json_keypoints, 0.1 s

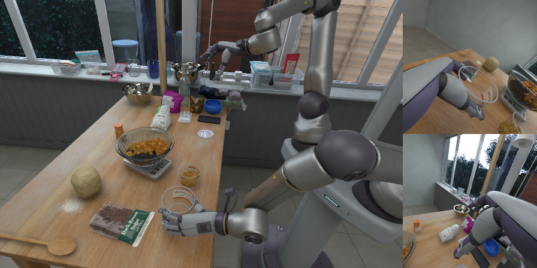R 376 -459 385, 47 -28 -84, 14 -91 38, 106, tips 16 -12 136, 28 115 137, 5 116 138, -18 116 134. L 629 -80 58, 17 -90 -41, -98 -19 1, 94, tips 16 5 138, 28 -110 138, 5 -102 138, -16 -100 134. Camera 755 356 651, -33 -76 -56, -93 37 5
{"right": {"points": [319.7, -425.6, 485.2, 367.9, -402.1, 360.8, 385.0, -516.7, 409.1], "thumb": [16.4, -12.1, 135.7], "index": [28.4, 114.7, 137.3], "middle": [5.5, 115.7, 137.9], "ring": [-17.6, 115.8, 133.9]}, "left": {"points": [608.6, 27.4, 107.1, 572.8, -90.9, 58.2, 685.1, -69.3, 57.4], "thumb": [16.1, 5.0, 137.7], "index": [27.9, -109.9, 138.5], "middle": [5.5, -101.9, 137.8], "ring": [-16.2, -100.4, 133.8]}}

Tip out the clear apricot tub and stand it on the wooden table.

{"left": {"points": [608.0, 28.6, 95.3, 579.6, -88.2, 46.2, 677.1, -69.4, 45.4], "thumb": [16.6, -11.8, 140.5], "index": [26.8, -99.7, 140.7], "middle": [5.5, -94.1, 137.3], "ring": [-16.5, -100.9, 133.8]}}
